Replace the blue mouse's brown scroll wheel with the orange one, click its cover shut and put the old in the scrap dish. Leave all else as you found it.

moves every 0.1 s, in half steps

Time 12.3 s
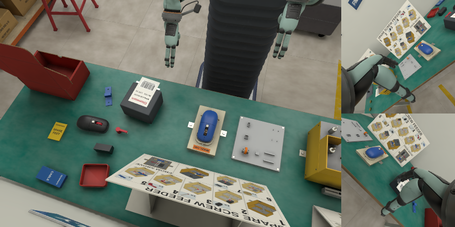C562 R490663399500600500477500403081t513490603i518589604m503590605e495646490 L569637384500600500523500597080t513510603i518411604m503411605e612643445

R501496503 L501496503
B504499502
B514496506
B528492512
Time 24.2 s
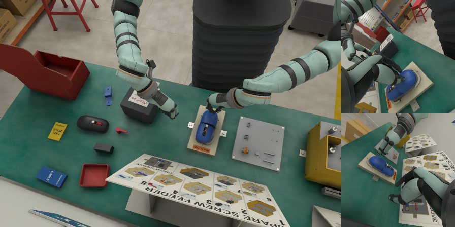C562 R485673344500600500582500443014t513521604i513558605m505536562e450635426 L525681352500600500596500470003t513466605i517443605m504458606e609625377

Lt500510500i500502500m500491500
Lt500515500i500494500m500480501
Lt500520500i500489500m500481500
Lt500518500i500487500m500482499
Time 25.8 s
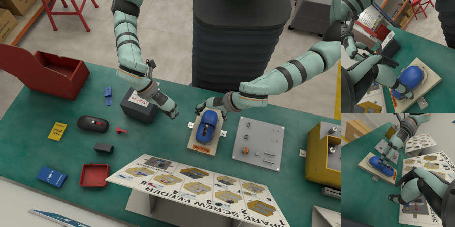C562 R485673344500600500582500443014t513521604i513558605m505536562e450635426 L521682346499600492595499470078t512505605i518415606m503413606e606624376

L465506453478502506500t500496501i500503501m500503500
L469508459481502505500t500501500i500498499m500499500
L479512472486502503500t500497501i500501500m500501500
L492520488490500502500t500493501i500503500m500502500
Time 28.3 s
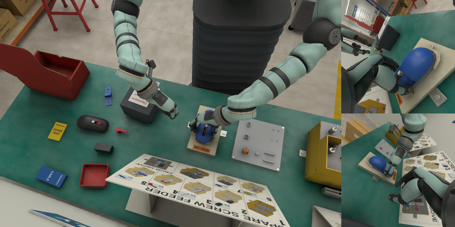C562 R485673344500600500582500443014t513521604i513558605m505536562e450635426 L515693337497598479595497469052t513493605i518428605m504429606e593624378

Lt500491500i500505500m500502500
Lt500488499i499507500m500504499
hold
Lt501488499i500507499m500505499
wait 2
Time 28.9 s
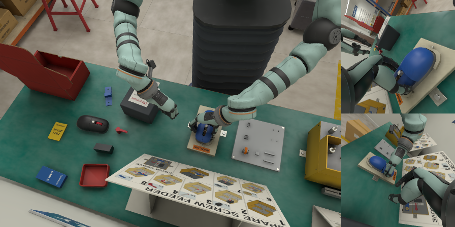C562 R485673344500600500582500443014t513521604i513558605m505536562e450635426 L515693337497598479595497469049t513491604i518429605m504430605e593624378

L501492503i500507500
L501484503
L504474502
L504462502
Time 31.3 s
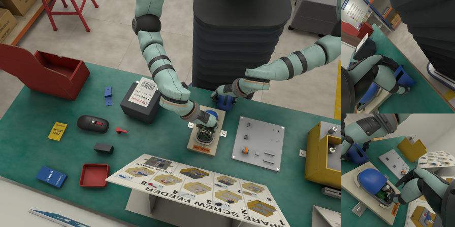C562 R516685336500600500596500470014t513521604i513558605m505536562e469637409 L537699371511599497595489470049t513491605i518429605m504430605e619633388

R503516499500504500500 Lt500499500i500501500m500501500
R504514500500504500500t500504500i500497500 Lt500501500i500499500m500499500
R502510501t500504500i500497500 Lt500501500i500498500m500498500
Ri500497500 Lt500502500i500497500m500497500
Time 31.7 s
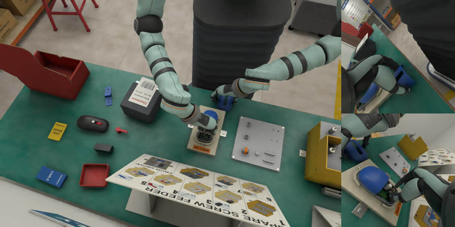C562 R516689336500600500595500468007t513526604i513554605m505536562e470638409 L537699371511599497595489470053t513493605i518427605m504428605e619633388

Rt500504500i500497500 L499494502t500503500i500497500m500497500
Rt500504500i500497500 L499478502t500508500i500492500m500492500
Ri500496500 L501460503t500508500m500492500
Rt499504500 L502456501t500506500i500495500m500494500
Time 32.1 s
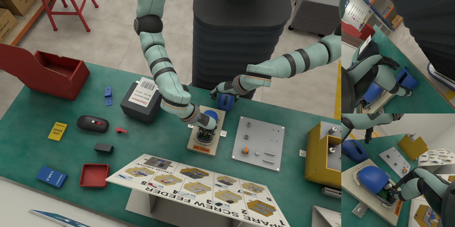C562 R516689336500600500595500468001t513530604i513550605m505536562e470638409 L537693371510599496595489470069t513501605i518420605m504420605e620632387

Rt499504500i500496500 L500460500
Rt500504500i501496500 L499474502
Rt500501500i500499500
Rt501505498i501496498m500500499
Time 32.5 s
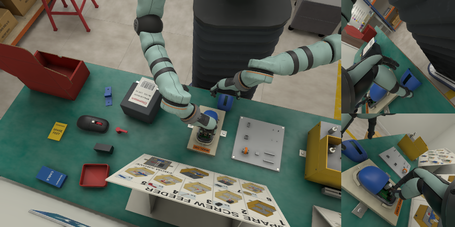C562 R516689336500600500595500468000t513531605i513549606m505537562e470638409 L537689371511599496595489470071t513503605i518418605m504419605e621630385

Rt501506497i501494497m500500497
Rt501507498i501493498
Rm500500497
Rm500500497
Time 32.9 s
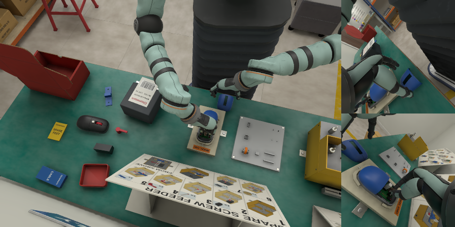C562 R516689336500600500595500468000t513532604i514548605m505537559e470638409 L537689371511599497595489470071t513503605i518418605m504419605e621630385

hold
L501498503
Rm500500497
L499498502
hold
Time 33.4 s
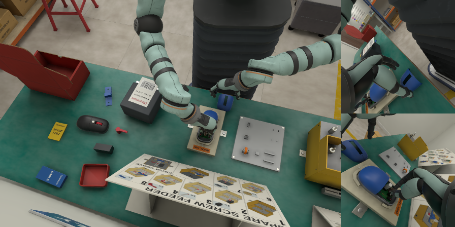C562 R516689336500600500595500468000t513532605i514548605m505537555e470638409 L537689371511599497595489470071t513503605i518418605m504419605e621630385

hold
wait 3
Lt500502500i498498500m500512498
Lt500505499i497495499m500534485
Lt500506499i496494499m501540469
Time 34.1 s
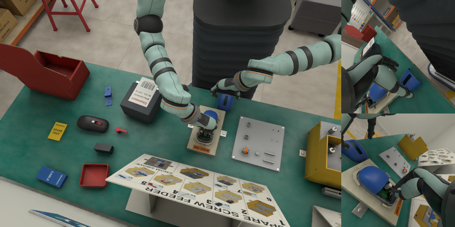C562 R516689336500600500595500468000t513532605i514548605m505537555e470638409 L537689371511599497595489470067t513505604i516416605m503435602e621630385

Lt500506499i496495499m502528462
hold
hold
Li500499500m500501496
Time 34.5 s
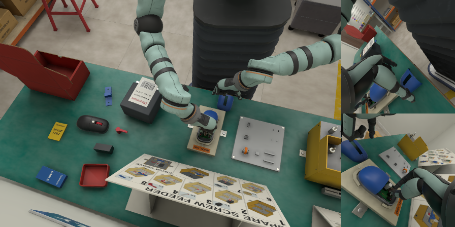C562 R516689336500600500595500468000t513532605i514548605m505537555e470638409 L537689371511599497595489470060t513510603i513412604m505463564e621630385

hold
hold
hold
R501490503 L503478499t500490501i500505501
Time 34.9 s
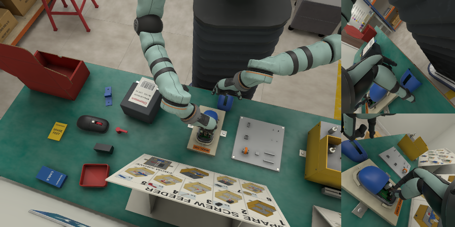C562 R516688336500600500595500468000t513532605i514548605m505537555e470638409 L537689371511599497595489470060t513510603i513411604m505463563e621630385

R501480503500502500500 L505460489t500484501i500510501
R499458502501508498500 L509462467501500503500t500485501i500514501
R494434500499514497500 L516472442t500488500i500513500
R484412496500522496500 L521482420502500505500t500487500i500513500
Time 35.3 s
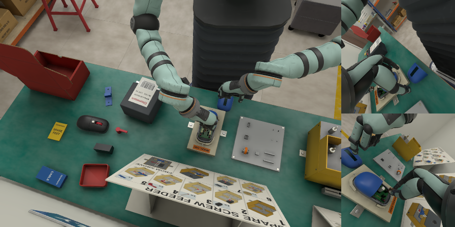C562 R516680336501600500593499463000t513532605i514548605m505537555e467637410 L539682363509600497595490470036t513494605i513426605m505463563e623626380

R473402491500532494500e472494506 L525492404501500507500t500487500i500512500
R458406487499536493500e471492507 L527498399501498507500t500489500i500512500
R444418483499536493500e467488506 L526498400502498505500t500499500i500503500m500500499
R432436480499536493500e467488506 L526496400500500504500t500502500i500501500
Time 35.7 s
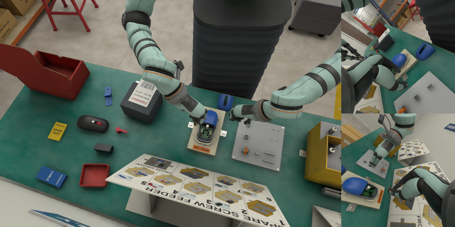C562 R505659332506600498578494438000t513532605i514548605m505537555e460635411 L545682339504600500595496470019t513482605i513438605m505463562e620621374

R425454477499536493500e470492509 L526498402500500506500t500498500i500503500
R423468477496536494500e478494512 L521506418t500496499
R423480477496536494500e483496515 L517516440499498502500t500498500i500502500m500500501
R422488478496536494500e486498514 L509528467499498502500t500498500i500502500
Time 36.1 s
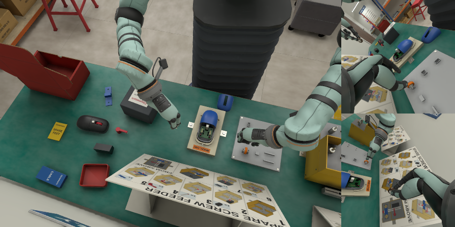C562 R488653326510599494558489419000t513532605i514548605m505537555e455634414 L549685322500600501596500471015t513480604i513441605m505464562e609616369

R424494479495538496500e490502513 L504534491t500495499i500506499m500500499
R427496478494538498500e495502511 L502520501t500499500i500502500m500499500
R427496478494536498500e497500507 Li500499500m500500501
R429496479495536496500e500502504 Lm500500501
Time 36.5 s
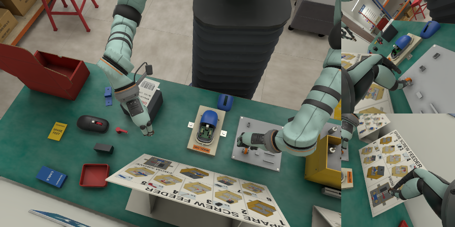C562 R471653321511599487533484407000t513532605i514548605m505537555e453634417 L549689321500600500596500471013t513479604i513443605m505463563e604616369

R429498479494536498500
R429500477494536498500
R429498477494538498500
R427498478492538499500
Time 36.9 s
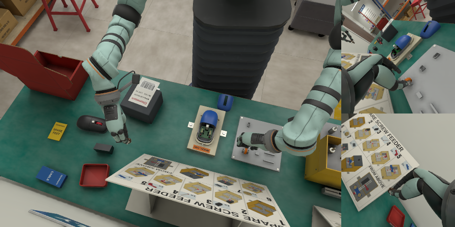C562 R455653315510598481505480402000t513532605i513548605m505537555e453634417 L549689321500600500596500471013t513479604i513442605m505463563e604617369

R427500478491536501500
R427504478493536501500
R426510475494538500500
R426522475493538501500
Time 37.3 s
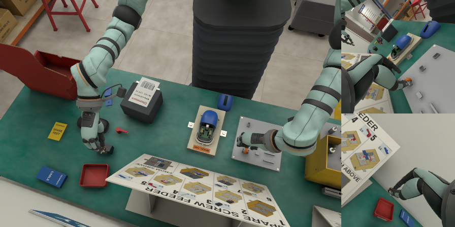C562 R437655309505596474478475406000t513532605i513548605m505537555e453633414 L549689321500600500596500471013t513479604i513442605m505463563e604617369

R429538477493536501500
R437556480493536501500
R447572482492538503500
R462584486492536503500
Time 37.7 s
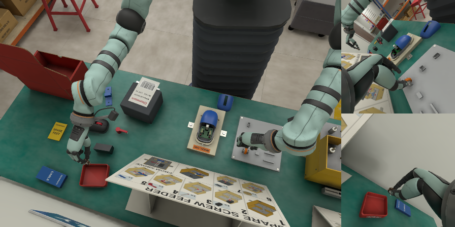C562 R423670305497595469453471417000t513532605i513548605m505537555e457633409 L549689321500600500596500471013t513479604i513442605m505463563e604617369

R479590493494532504500
R494574498496522505500
R504550502497514503500
R506524502
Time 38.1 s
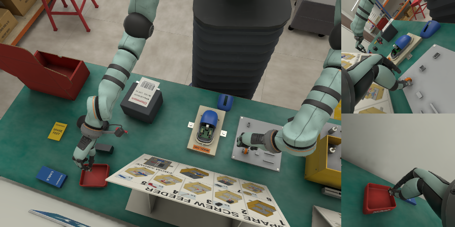C562 R421684304491594467441468426000t513532605i513548605m505537555e464633403 L549689321500600500596500471013t513479604i513442605m505463563e604617369

hold
hold
hold
hold
L502508501t500497500i499502500
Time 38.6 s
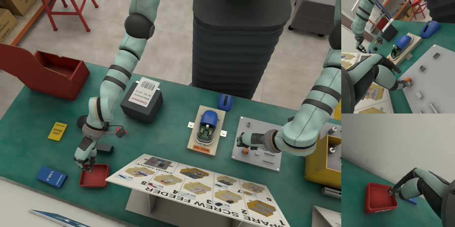C562 R421685304490594467441468426000t513532605i513548605m505537555e464633403 L549689321500600500596500471013t513479604i513442605m505463563e604617369

L503518499t500495500i499504500
L503518499t500495500i500504500
L501512503t500496500i500505500
Lt500496500i501505500
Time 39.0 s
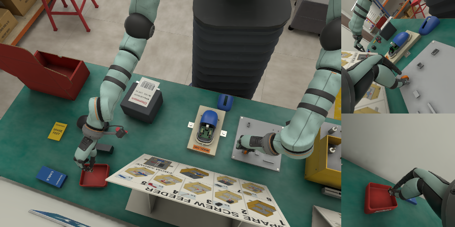C562 R421685304490594467441468426000t513532605i513548605m505537555e465633403 L549693321500600500596500471006t513474605i513447605m505463563e598616369

L503498503t500496500i501505500
Lt500501500i501505500
Lt500501500i500505500
Li500505500
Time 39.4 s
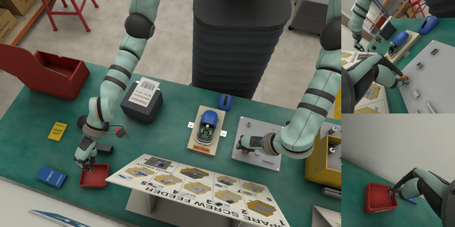C562 R421685304490594467441468426000t513532605i513548605m505537555e465633403 L549693321500600500596500471002t513473605i514453606m505463563e598616369

Li500505500
Lt500496499i500503499
Lt500491498i501507497m500500498
Lm500500497
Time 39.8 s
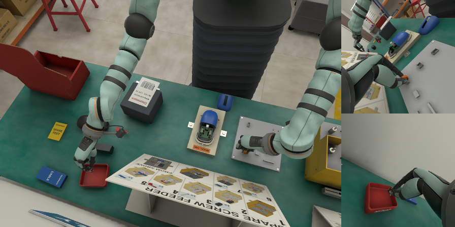C562 R421685304490594467441468426000t513532605i513548605m505537555e464633403 L549693321500600500596500471000t513472604i514456605m505463562e598616369

hold
Lt501493498m500500497
hold
Lm500500497
hold
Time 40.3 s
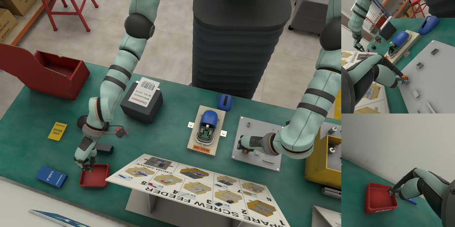C562 R421685304490594467441468426000t513532605i513548605m505537555e464633403 L549693321500600500596500471000t513471604i514456605m505463557e598616369

L503496503
L504494506m500500498
hold
L503496503
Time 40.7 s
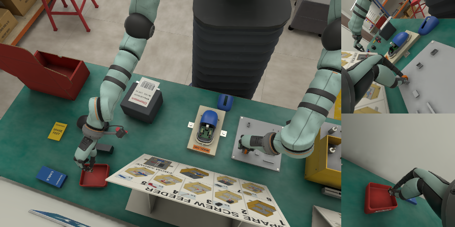C562 R421685304490594467441468426000t513532605i513548605m505537555e464633403 L549693321500600500596500471000t513471604i514455605m505463555e600616369

hold
hold
L501484503
L498470504
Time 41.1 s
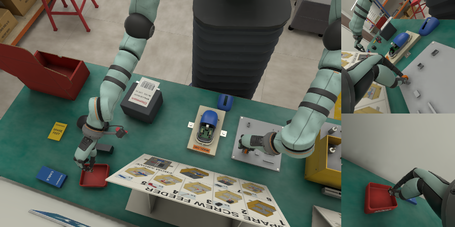C562 R421685304490594467441468426000t513532605i513548605m505537555e465633403 L549691321501600500596500471000t513471604i514456605m505463555e600616369

L490450509498500499500
L474436515499502497500
L447448528500502496500
L421470539500502496500
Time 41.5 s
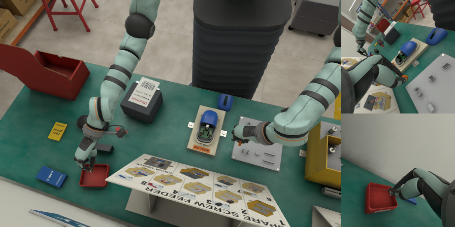C562 R421684304490594467441468426000t513532605i513548605m505537555e464633403 L540681325503600499595496470000t513471604i514456605m505463555e606616368

L405486545498502495500
L401494545498502495500
L411498541498502495500
L429504535
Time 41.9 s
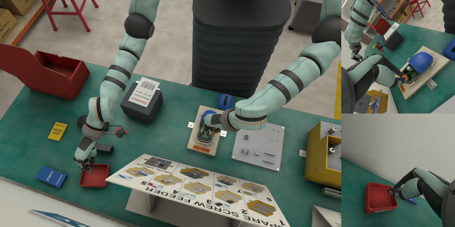C562 R421685304490594467441468426000t513532605i513548605m505537555e465633403 L519681334508600498595492468000t513471604i514456605m505463555e593615369

L458514523499500497500
L482524512
L496516505
hold
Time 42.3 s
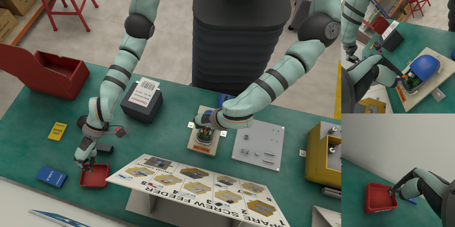C562 R421685304490594467441468426000t513532605i513548605m505537555e465633403 L515685336509600498595491469000t513471604i514456605m505463555e584615372

L503496503
hold
hold
hold
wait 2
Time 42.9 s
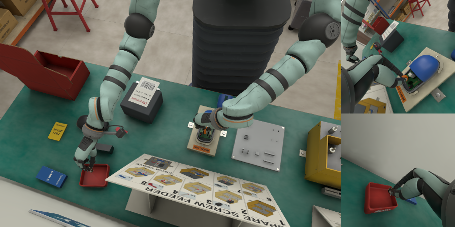C562 R421685304490594467441468426000t513532605i513548605m505537555e465633403 L515685336509600497594491469000t513471604i514456605m505463555e585615372

L503498499
hold
L503496503
hold
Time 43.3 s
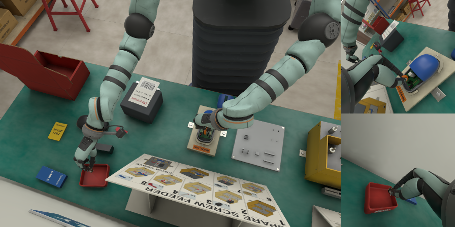C562 R421685304490594467441468426000t513532605i513548605m505537555e465633403 L515685336509600497594491469000t513471604i514456605m505463555e584615372

hold
L504500502499496502500
L506504502500492504500
L505508504502492505500
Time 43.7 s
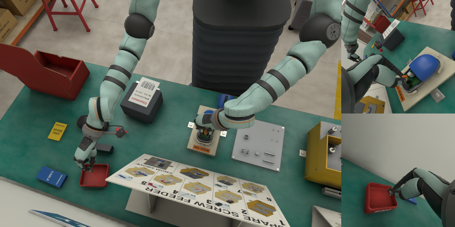C562 R421685304490594467441468426000t513532605i513548605m505537555e465633403 L516686336507600498596493472000t513471604i514456605m505463555e586616372

L505508504500492504500
L504508502
L502504501
L498500504
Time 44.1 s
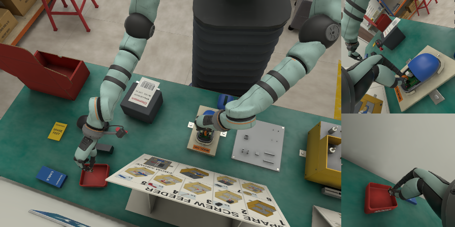C562 R421685304490594467441468426000t513532605i513548605m505537555e465633403 L516688336506600498597494475000t513471604i514456605m505463555e586617373

hold
L498498504
L498498504e493490495
L501498503e494490493
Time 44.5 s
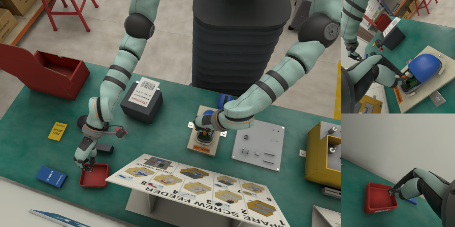C562 R421685304490594467441468426000t513532605i513548605m505537555e465633403 L515688336506600498597494475000t513471604i514456605m505463555e585616373

L504500502e494494498
L506502502e496498498
hold
hold
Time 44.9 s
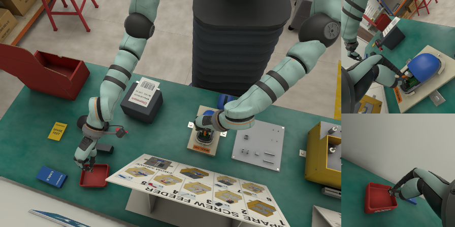C562 R421685304490594467441468426000t513532605i513548605m505537555e465633402 L515689336506600498597494475000t513471604i514456605m505463555e585616372

hold
Lt501495499i501504499
Lt500498500i500501500
Lt500501500i500499500
Lt500501500i500498500
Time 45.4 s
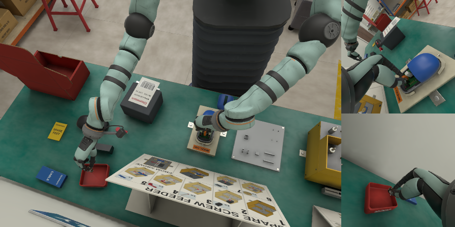C562 R421685304490594467441468426000t513532605i513548605m505537555e465633402 L515689336506600498597494475000t513472605i514456605m505463555e585616372

Lt500501500
Lt500502500i499497500
Lt501504499i499492500m500500501
Lt500504499i498490500m500499503
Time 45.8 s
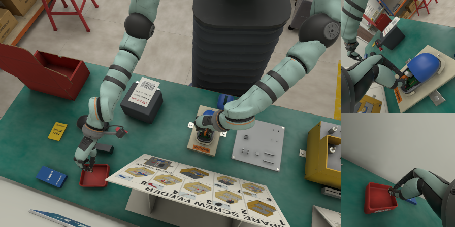C562 R421685304490594467441468426000t513532605i513548605m505537555e465633402 L515689336506600498597494475003t513475605i514454604m505463555e585616372

L504498502t500502500i498489501m500500504
Lt500499500i500496500m500499503
L503494503i500500501m500500502
L503478503i500502500m500500502
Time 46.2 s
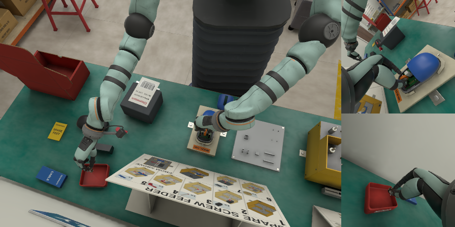C562 R421685304490594467441468426000t513532605i513548605m505537555e465633402 L515689336506600498597494475010t513476604i513445605m505463559e586616372

L505464504m500500502
L512462518
L522470535501500503500m500500501
L535482556503502503500m500500501
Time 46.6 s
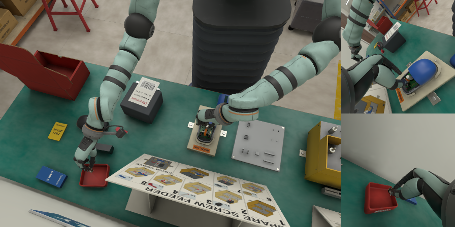C562 R421685304490594467441468426000t513532605i513548605m505537555e465633403 L517682340505600498597494475008t513475604i513447605m505463561e596616370

L547492574503504503500
L553496585
L554498588503502503500m500501501
L553500587503504503500
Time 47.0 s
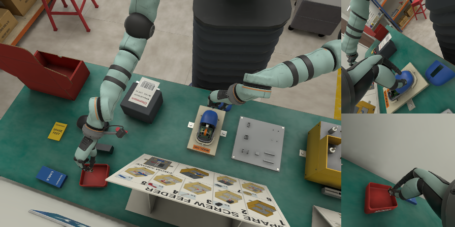C562 R421685304490594467441468426000t513532605i513548605m505537555e464633403 L528681357503600498596497473008t513475604i513447605m505463562e615621374

L550506582503504503500
L540520565503504503500
L528534546
L517538527
